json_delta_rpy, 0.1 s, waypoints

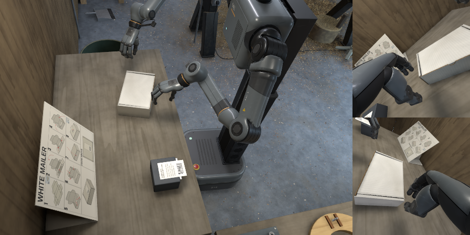R 555 -207 173, -3 7 -100, 60 80 4, 19, tips 18 30 122, 25 64 124, 6 67 124, -15 69 121. L 418 89 152, 17 4 -98, -98 -5 -17, 64, tips 16 -7 124, 27 -87 125, 6 -86 124, -16 -87 121. Base. Camera 560 927 1105, -16 -59 -79, -99 13 10

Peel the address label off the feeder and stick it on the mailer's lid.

{"right": {"position": {"x": 3.8, "y": 27.3, "z": -30.2}, "rotation": {"roll": -3.5, "pitch": -2.2, "yaw": 10.1}, "grip": 0.21, "thumb": {"thumb_x": -1.0, "thumb_y": -4.0, "thumb_z": 1.0}, "index": {"index_x": 0.0, "index_y": 4.0, "index_z": 1.0}, "middle": {"middle_x": 0.0, "middle_y": 1.0, "middle_z": 0.0}, "ring": {"ring_x": -0.3, "ring_y": -0.2, "ring_z": 0.0}}, "left": {"position": {"x": -16.1, "y": 53.2, "z": 0.0}, "rotation": {"roll": 0.5, "pitch": -1.8, "yaw": 2.4}, "grip": 0.67, "thumb": {"thumb_x": 0.1, "thumb_y": 0.3, "thumb_z": 0.0}, "index": {"index_x": -0.2, "index_y": 0.4, "index_z": 0.0}, "middle": {"middle_x": 0.0, "middle_y": -0.1, "middle_z": 0.0}, "ring": {"ring_x": 0.2, "ring_y": -0.2, "ring_z": 0.0}}, "base": {"forward": 0.5, "left": 0.0, "turn_left": 0.0}}
